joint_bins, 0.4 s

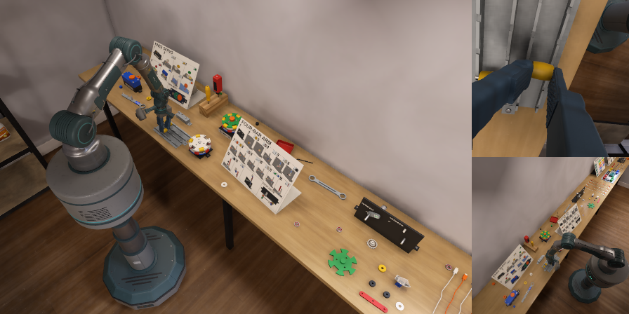R joints 32 69 93 8 27 -76, 474 -260 871, -10 13 -99, -59 79 16, 23. Torso joints 426. Base. Camera -943 -486 2235, 64 -9 -77, -16 -99 -1

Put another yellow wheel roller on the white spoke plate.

147 108 151 86 127 56 0 128 128 128 128
